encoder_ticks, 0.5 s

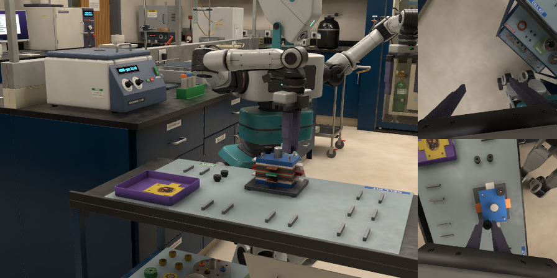R joints 111 38 -102 75 -74 95 -167, 541 -253 148, -1 0 -100, -39 92 0, 24. L joints -1 124 25 110 130 -96 31, 336 355 255, 0 0 -100, 0 -100 0, 128. Torso joints 263. Base. Camera 1742 -1033 521, -89 39 -24, 40 92 1
3310,2477,884,2907,1204,3132,154,24,2033,3462,2328,3301,3527,952,2395,128,263,0,0,2048

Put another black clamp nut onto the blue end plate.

3306,2485,885,2920,1199,3121,144,14,2033,3462,2328,3301,3527,952,2395,128,263,0,0,2048
